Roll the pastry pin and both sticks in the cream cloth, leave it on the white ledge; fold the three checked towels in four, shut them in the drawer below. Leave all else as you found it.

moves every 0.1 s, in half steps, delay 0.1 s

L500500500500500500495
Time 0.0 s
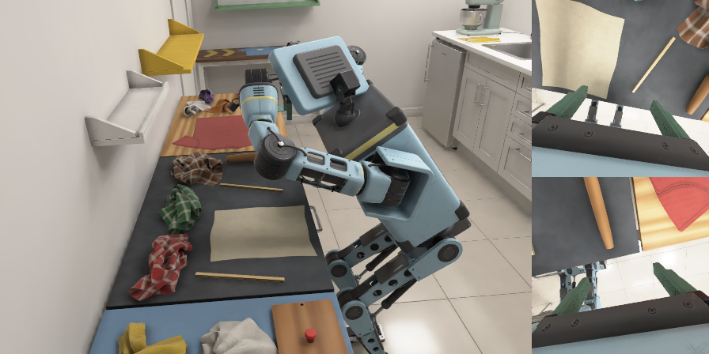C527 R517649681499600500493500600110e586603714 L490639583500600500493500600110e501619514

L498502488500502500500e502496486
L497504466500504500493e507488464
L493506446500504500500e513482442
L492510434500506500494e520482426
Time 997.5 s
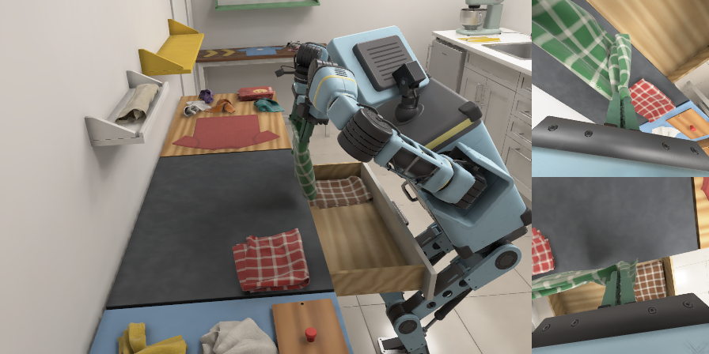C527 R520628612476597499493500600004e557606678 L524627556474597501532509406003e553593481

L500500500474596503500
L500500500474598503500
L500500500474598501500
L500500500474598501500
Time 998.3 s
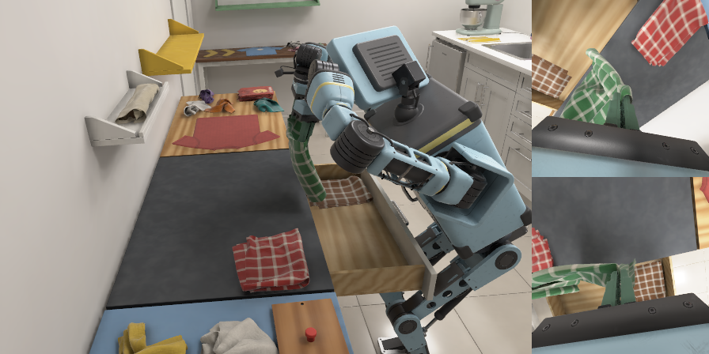C527 R520628612476597499493499600004e557606678 L524627556475597503410477464003e549600481

R498500508 L502500494482572502500
R498500512 L500500488488548502500
R500500514 L500500484490536502500e508494482
R500500516 L502500484490540502500e514482480
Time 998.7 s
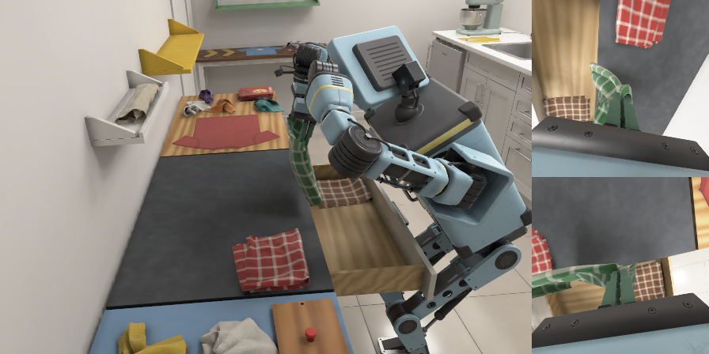C527 R520628614476597499493499600004e558607680 L524627554475597504404475507003e549601479

L502500492484562502500e506494488
L500500498478584501500e496508500
L500500500476594501500e494510504
L500500500476598501500e504492500
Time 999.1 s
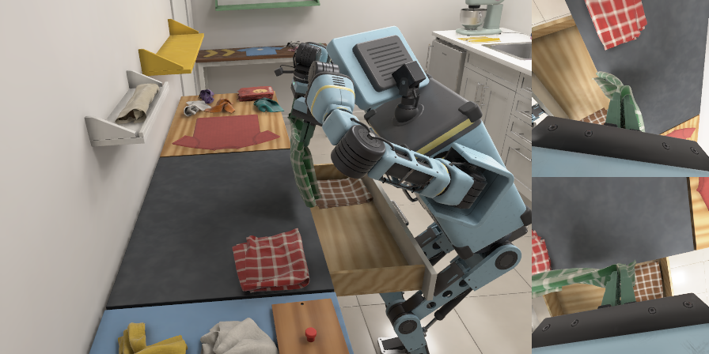C527 R520628616476597499493499600004e558607680 L524627553476597504425479563003e549601478

L500500500474598501500
L502498500474596501500
L500500500476596501500e504492500
L500502498476598501500
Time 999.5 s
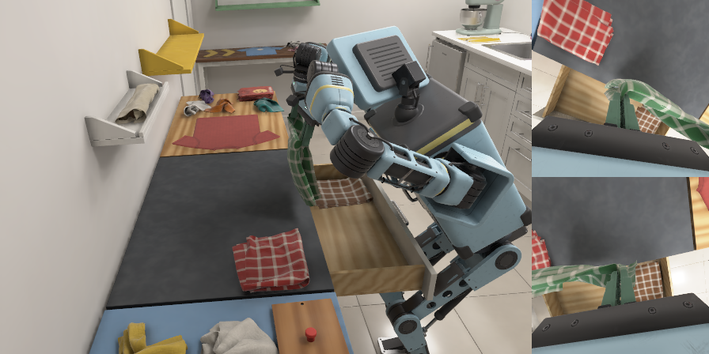C527 R520628616476597499493499600004e558607680 L524627553478597503488495599003e549600479

L502500498476598501500e500500500
L500500500474598503500
L500498500474598503500e504490502
R500500502 L500500500476592501500
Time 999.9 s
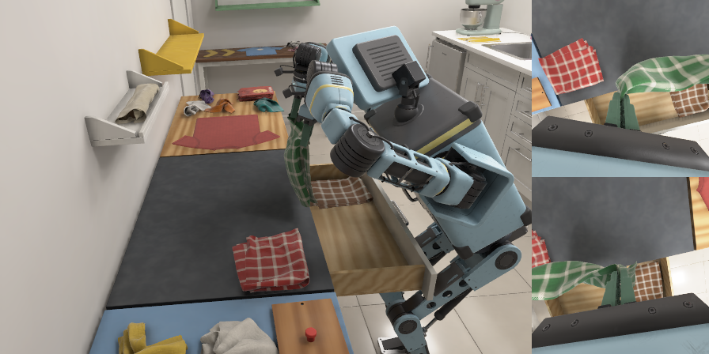C527 R520628616476597499493499600004e558607680 L524627553478597501559513580003e549599479

R500500504 L500500496484564502500
R500500508 L500502492490536500500
R500500510 L500500490494526500500e504498492
R500500508 L500500492496522500500
